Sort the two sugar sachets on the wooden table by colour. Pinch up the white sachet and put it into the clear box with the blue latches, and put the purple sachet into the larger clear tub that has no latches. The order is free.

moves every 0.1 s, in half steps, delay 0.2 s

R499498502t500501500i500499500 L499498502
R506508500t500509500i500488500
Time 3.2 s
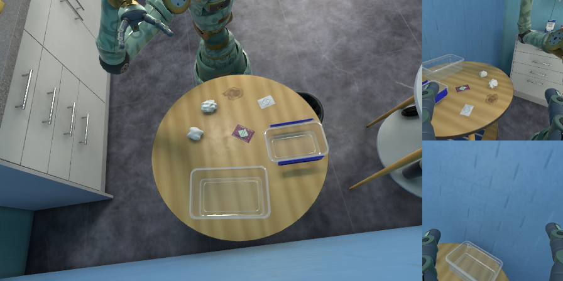C566 R453588343544507411415472455083t500451596i500549597e402639380 L556623419416512447447501585083t500550596i500451597e571663480

R520524498502498501500t500512500
R535542497504490506500t500511499i500490499
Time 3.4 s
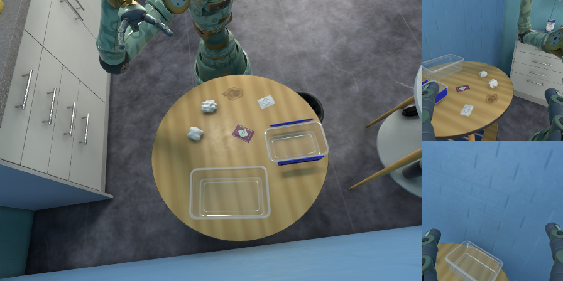C566 R453589343544507411415472455081t500453597i500545597e402639380 L556622419416512447447501585083t500550596i500451597e571663480

R546556495508480509500t500508499i500490499
R551566494511474512500t500506500i500496500
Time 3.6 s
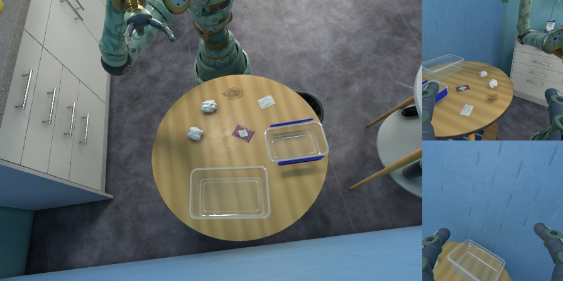C566 R456592342546509412416471454067t500460597i500538597e402640380 L556622419416512447447500585083t500550596i500451597e571663480

R551568494512472515500t500505500i500495500
R549568498514470515500t500504500i500499500
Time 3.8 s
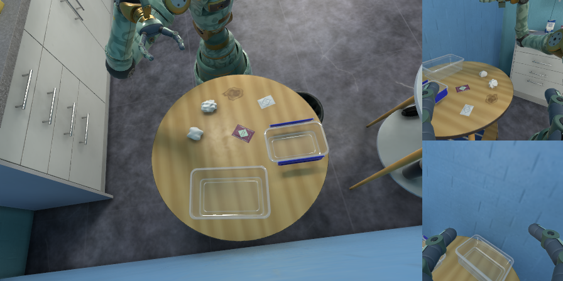C566 R463601342555515418424469443056t500466596i500533597e405646379 L556623419416512447447500585083t500550596i500451597e571663479

R549568500514470515500t500504501i500483498
R550568502514470515500t500501500i500497500
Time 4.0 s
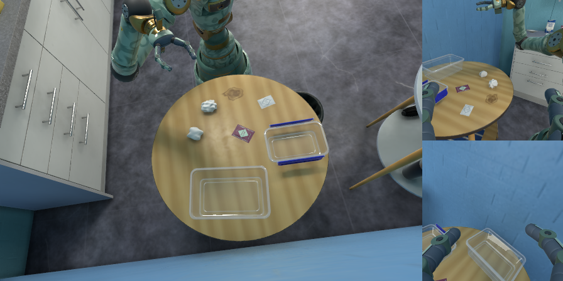C566 R467606341561521423430468436053t500468596i500532597e406648379 L556622419416512447447500585083t500550596i500451597e571663479

R549568506514470513500t500501500
R546568507513470513500
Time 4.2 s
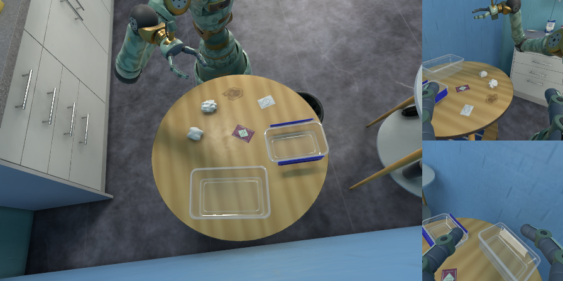C566 R475616341569530434442468425042t500471597i500523596e407652380 L556622419416512447447501585083t500550596i500451597e571663480

R545568509512470515500
R546570514514470515500
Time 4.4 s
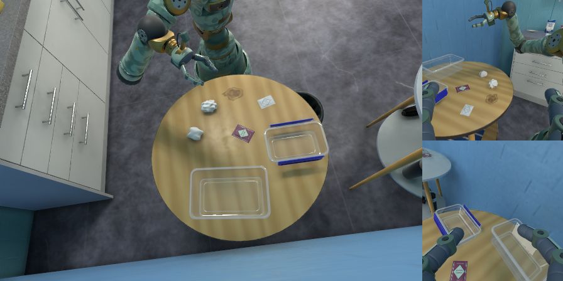C566 R479622342573535442450469419045t500471596i500527597e407654380 L556622419416512447447501585083t500550596i500451597e571663480

R545570516514470515500
R543570517514470515500
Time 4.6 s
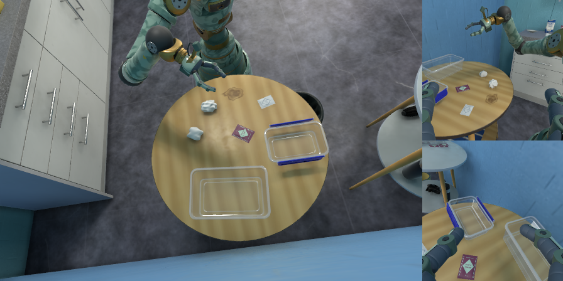C566 R484630343577543452462471412046t500471596i500528597e408655380 L556622419416512447447500585083t500550596i500451597e571663480

R542570521512470515500
R541570523512470515500
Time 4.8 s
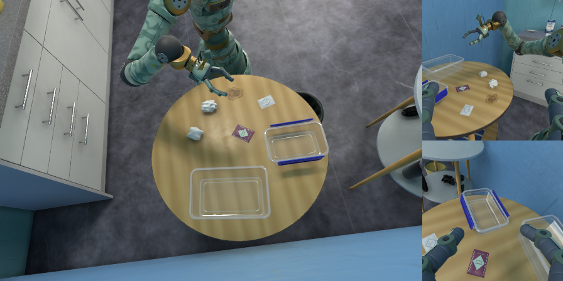C566 R489638345579549464474474407047t500471596i500528597e409656380 L556622419416512447447500585083t500550596i500451597e571663480

R540568524514470515500
R539568528514470515500
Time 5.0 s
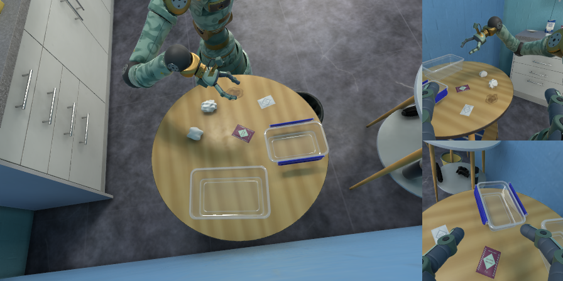C566 R495648348579557478489478403047t500471596i500528597e412658379 L556622419416512447447500585083t500550596i500451597e571663480

R538570530514472515500
R538570532514472513500
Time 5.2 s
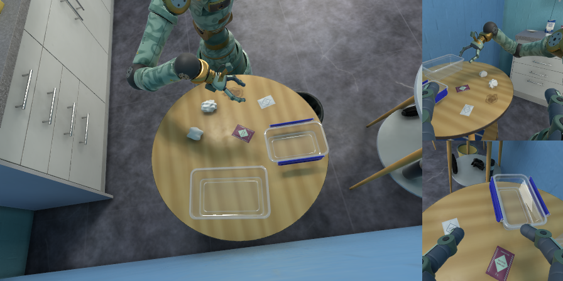C566 R499656351578562490502483401047t500471596i500528597e416660377 L556623419416512447447500585083t500550596i500451597e571663480

R536568536513470513500
R534568537512470515500
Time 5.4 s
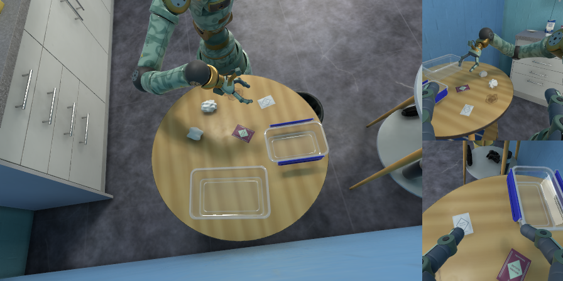C566 R504664354574567502513489401047t500471596i500528597e420663377 L556622419416512447447500585083t500550596i500451597e571663480

R533570539512474515500
R529562538509482510500
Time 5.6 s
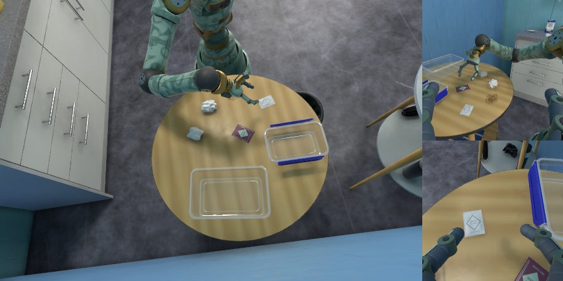C566 R507672359570570514525494403047t500471596i500528597e424666377 L556622419416512447447501585083t500550596i500451597e571663480

R521546532505490504500
R510528520
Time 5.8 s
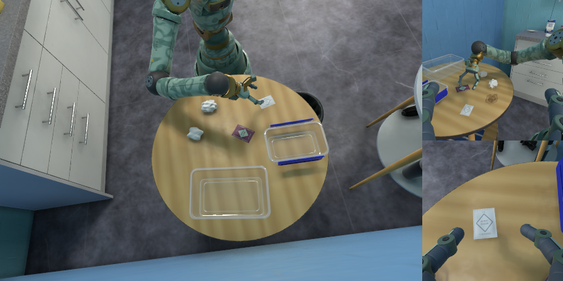C566 R510678362566572520531498405047t500471596i500528597e426668377 L556623419416512447447500585083t500550596i500451597e571663480

R503510510
hold
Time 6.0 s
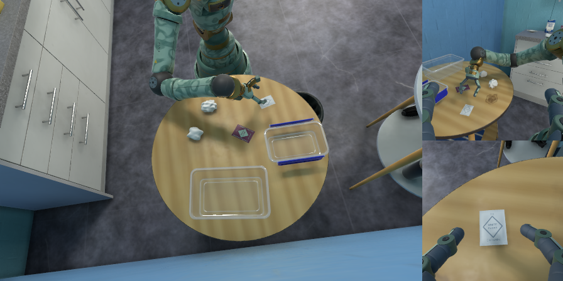C566 R512683365565573523534500406047t500471596i500528597e429671378 L556622419416512447447501585083t500550596i500451597e571663480

hold
hold
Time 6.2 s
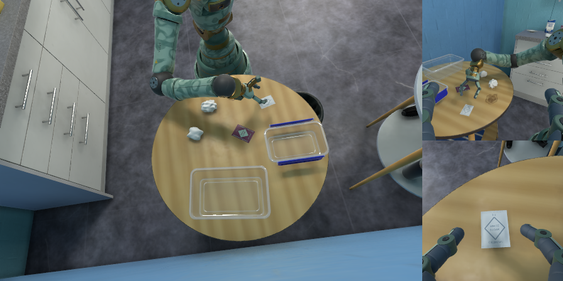C566 R512683366565573523534500406047t500471596i500528597e429671378 L556623419416512447447500585083t500550596i500451597e571663480

hold
hold
R497496501
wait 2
R499502502
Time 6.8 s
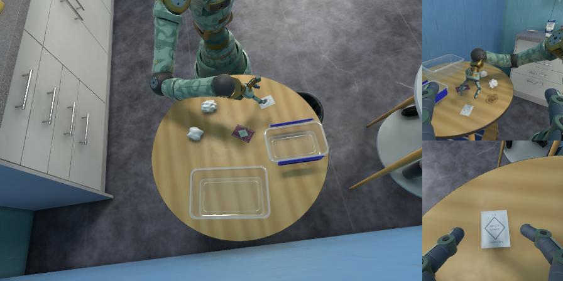C566 R512683366565573523534500406047t500471596i500528597e428671378 L556623419416512447447500585083t500550596i500451597e571663480

R505518504
R513536505499498502500
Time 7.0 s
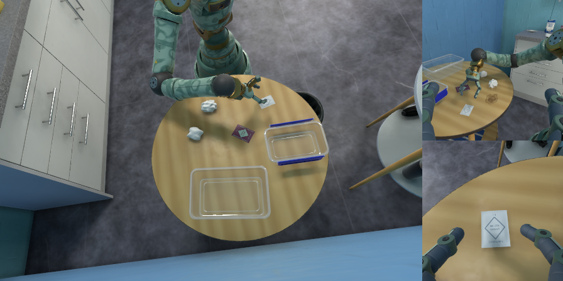C566 R512683365565573523534500406047t500471596i500528597e428671378 L556623419416512447447501585083t500550596i500451597e571663480

R517550506
R517556506
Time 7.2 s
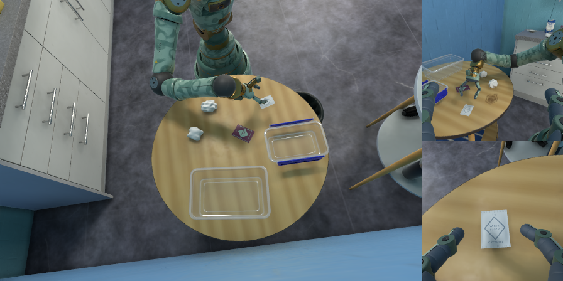C566 R513686366565573523534500406047t500471596i500528597e430673379 L556622419416512447447501585083t500550596i500451597e571663480

R511546506
R503530503
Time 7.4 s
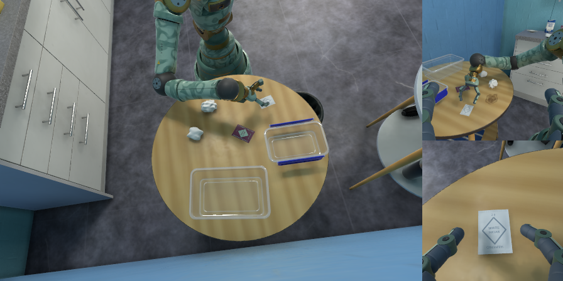C566 R515692366564573524534500406047t500471596i500528597e431675381 L556623419416511447447500585083t500550596i500451597e571663480

R499514502
hold
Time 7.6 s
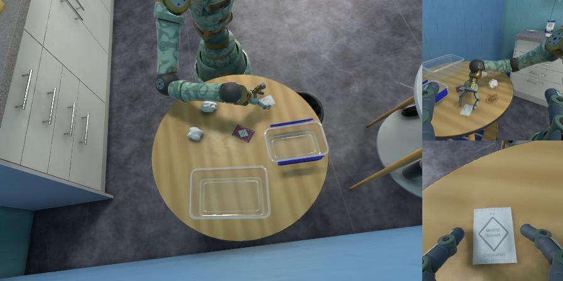C566 R516697367564573524535500406047t500471596i500528597e432676382 L556623419416511447447500585083t500550596i500451597e571663480

hold
Rt500504500i500495500
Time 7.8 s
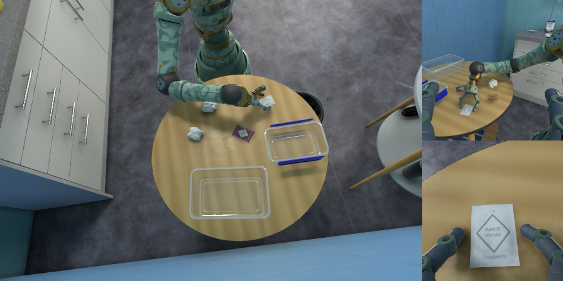C566 R516698367564573524535500406047t500471596i500528597e432677382 L556622419416512447447501585083t500550596i500451597e571663480

hold
Rt500505500
Rt500505500i500495500
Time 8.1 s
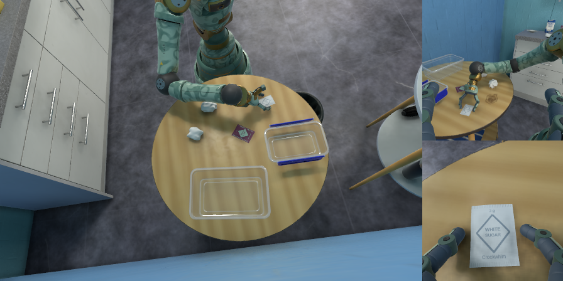C566 R516698367564573523535500406044t500472596i500527597e432677382 L556623419416511447447501585083t500550596i500451597e571663480

Rt500505500i500495500
Rt500505500i500495500
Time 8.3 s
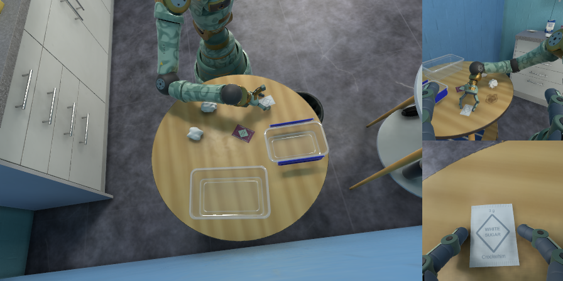C566 R516698367564573523535500406040t500475596i500525597e432677382 L556623419416511447447500585083t500550596i500451597e571663480

Rt500505500i500495500
Rt500505500i500495500
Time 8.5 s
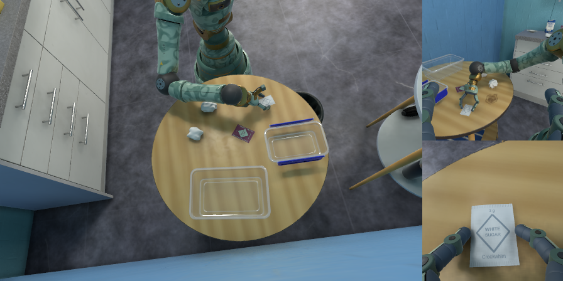C566 R516698367564573523535500406035t500477597i500523597e432677382 L556623419416511447447501585083t500550596i500451597e571663480

Rt500501500i500495500
Ri500495500
Ri500495500
Ri500495500
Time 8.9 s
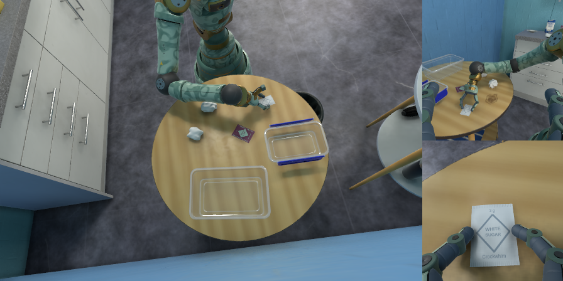C566 R516698367564573523534500406031t500478597i500519597e432676382 L556623419416511447447501585083t500550596i500451597e571663480

Ri500494500
hold
Ri500494500
Ri500493499
hold
Ri500492499
Rt500503499i500494498
Rt500508498i500488496
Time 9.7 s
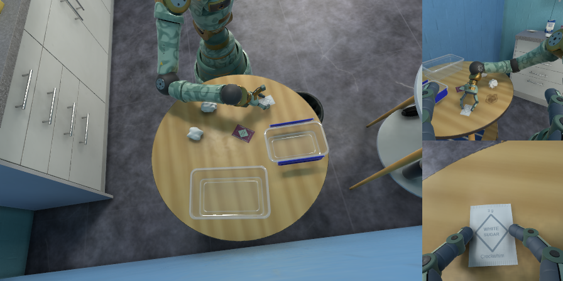C566 R516698366564573523534500406030t500478597i500518598e431676382 L556623419416511447447500585083t500550596i500451597e571663480

Rt500512497i500482493
Rt500512497i500482493
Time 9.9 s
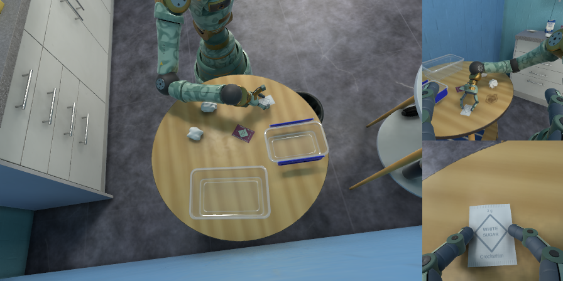C566 R516698366564573523534500406027t500479596i500517597e431676382 L556623419416511447447500585083t500550596i500451597e571663480

hold
hold
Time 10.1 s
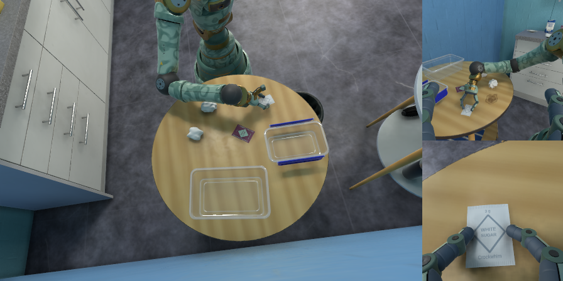C566 R516698367564573523534500406026t500479596i500516597e431676382 L556622419416511447447501585083t500550596i500451597e571663480

R500492500
R501480496500502500500
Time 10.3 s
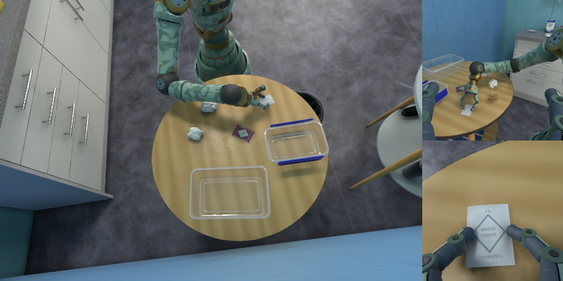C566 R516698367564573523534500406026t500479596i500516597e431676382 L556623419416511447447501585083t500550596i500451597e571663480

R507464486500508500500t500511497i500485494
R511454474499514502500t500507498i500490497
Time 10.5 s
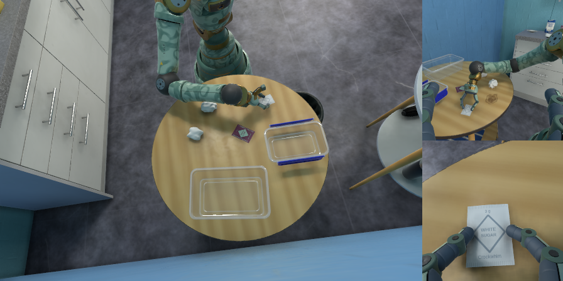C566 R516697366564573523534500406026t500479596i500516597e432676382 L556623419416511447447500585083t500550596i500451597e571663480

R517446457499522502500t500506499i500492498
R525438441499528502500
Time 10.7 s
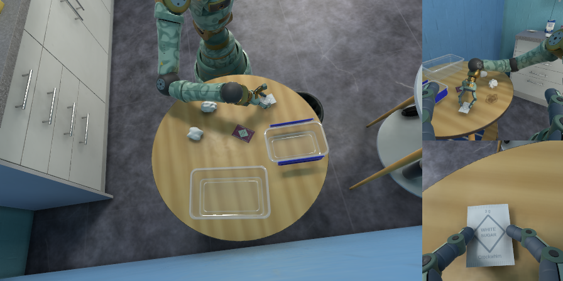C566 R517692364565573521531500405026t500479596i500516597e433675380 L556622419416511447447501585083t500550596i500451597e571663480

R530440430499532504500
R535446423501534504500
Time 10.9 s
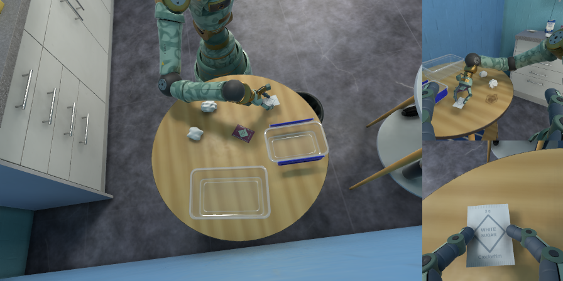C566 R520686358566574515522500402026t500479596i500516597e435673378 L556622419416511447447501585083t500550596i500451597e571663480

R537456417501534504500
R536468415499532504500
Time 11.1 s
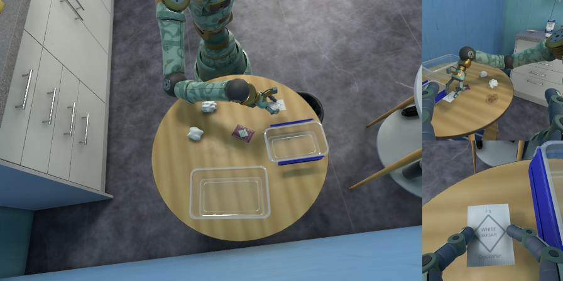C566 R525679348566575504506501400026t500479597i500516597e444668374 L556623419416512447447501585083t500550596i500451597e571663480

R536486415499532504500
R534504419499530504500
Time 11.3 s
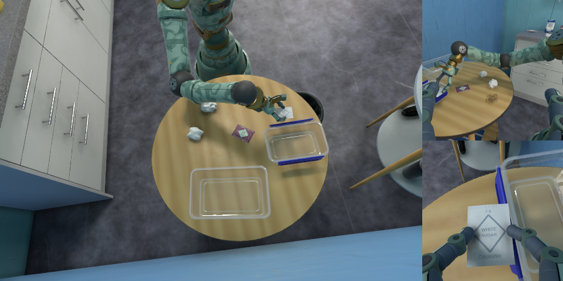C566 R529675338564576496494500400026t500479597i500516597e451665371 L556623419416511447447500585083t500550596i500451597e571663480

R526516437499520502500
R518520460500510500500
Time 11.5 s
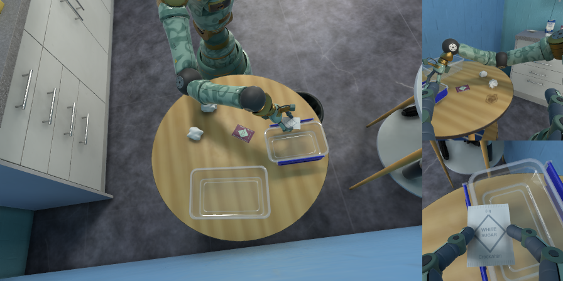C566 R533676329562577489482500402026t500480597i500516597e458661371 L556623419416511447447500585083t500550596i500451597e571663480

R507512479
R499502496498502499500
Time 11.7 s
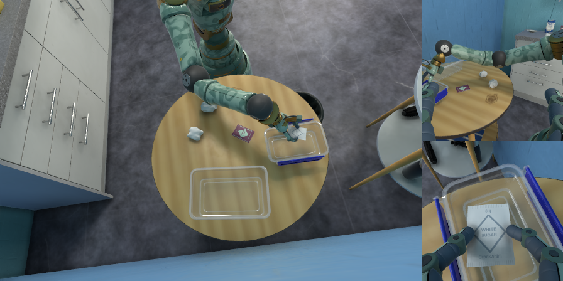C566 R535678324562578487479500402026t500480597i500516597e461660371 L557623419416511447447500585083t500550596i500451597e571663480

hold
hold
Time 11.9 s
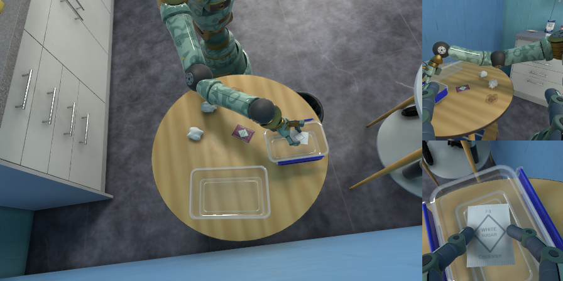C566 R536679323562577485477500403026t500480597i500516597e463659371 L557623419416511447447501585083t500550596i500451597e571663480

hold
hold
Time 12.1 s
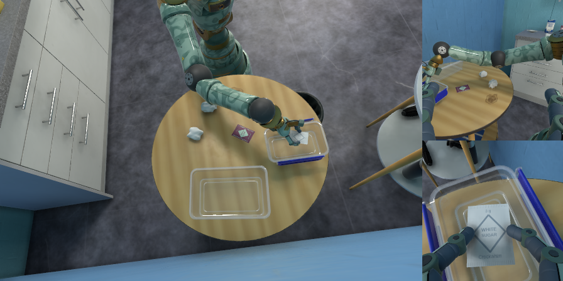C566 R536679323562577485477499403026t500480597i500516597e463659371 L557623419416511447447500585083t500550596i500451597e571663480

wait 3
R501520503
R506542502
R508558501
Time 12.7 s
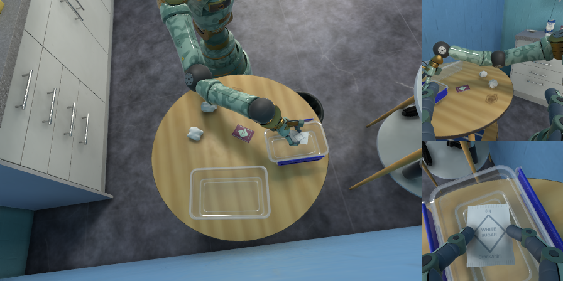C566 R536681323562577485477500403026t500480597i500516597e463660371 L556622419416511447447501585083t500550596i500451597e571663480

R508566501
R504556501502500501500
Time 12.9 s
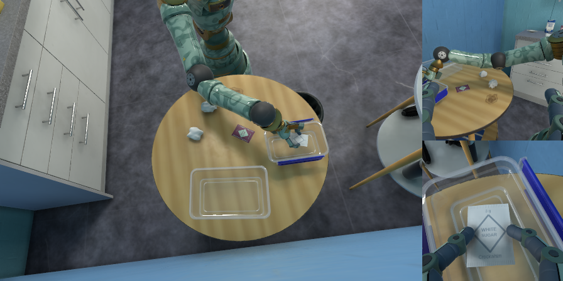C566 R537687323562577485477500403026t500480597i500516597e465661372 L556623419416511447447500585083t500550596i500451597e571663480

R502538501
R499518502
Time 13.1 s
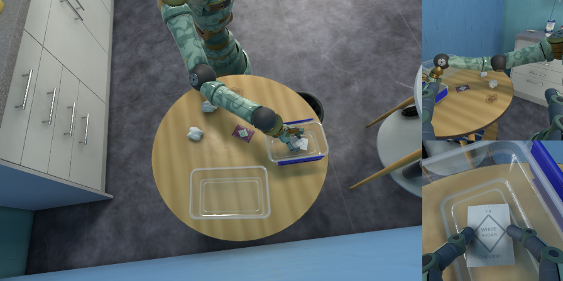C566 R538694323561578486477500403026t500480597i500516597e466663374 L557623419416511447447500585083t500550596i500451597e571663480

hold
hold
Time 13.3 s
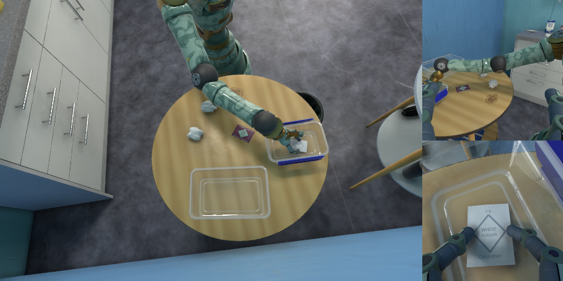C566 R538696322561578486477500403026t500480597i500516597e467663374 L557623419416511447447501585083t500550596i500451597e571663480

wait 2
R497496501
hold
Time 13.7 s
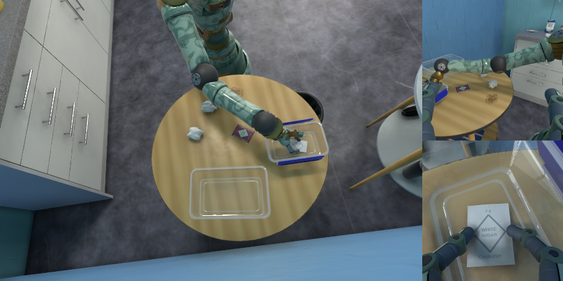C566 R538696322561578486477500403026t500480597i500516597e467663374 L557623419416511447447501585083t500550596i500451597e571663480

hold
hold
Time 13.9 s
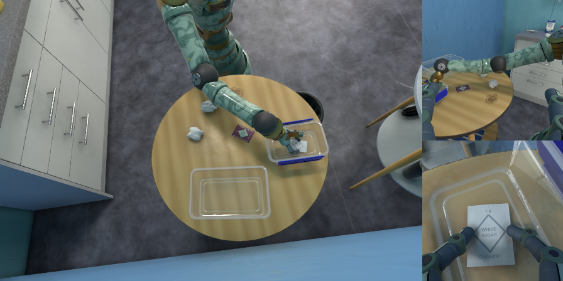C566 R538696322561578486477500403026t500480597i500516597e467663374 L557623419416511447447500585083t500550596i500451597e571663480

R499496504t500504499i500493498
R499494504t500500499i500499499
Rt500496500i500507500
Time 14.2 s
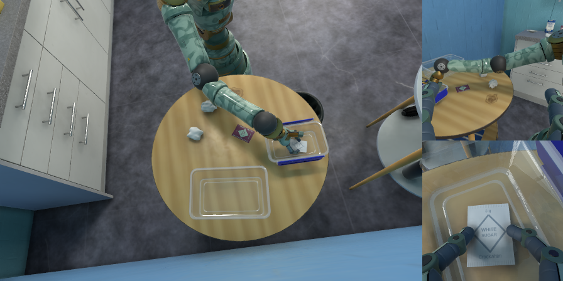C566 R538696322561578486477500403026t500480597i500516597e467663374 L557623419416511447447501585083t500550596i500451597e571663480

Rt500495500i500509500
Rt500495500i500509500
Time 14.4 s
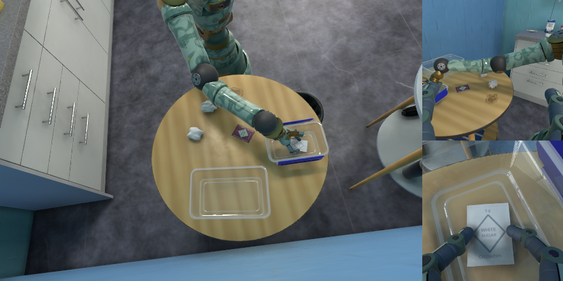C566 R538696322561578486477500403028t500479596i500517597e467663374 L557623419416511447447501585083t500550596i500451597e571663480

Ri500505500
R495496502t500496500i500506500
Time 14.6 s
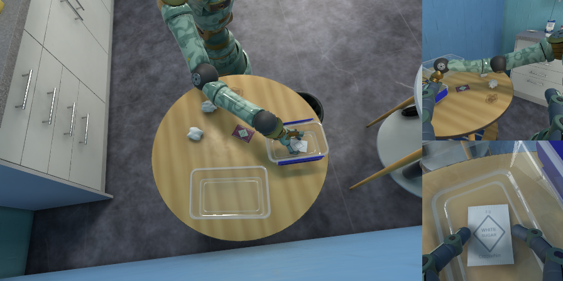C566 R538696322561578486477500403038t500475596i500523597e467663374 L557623419416511447447501585083t500550596i500451597e571663480

R490480503498502499500t500493500i500508500
R485462506499504497500
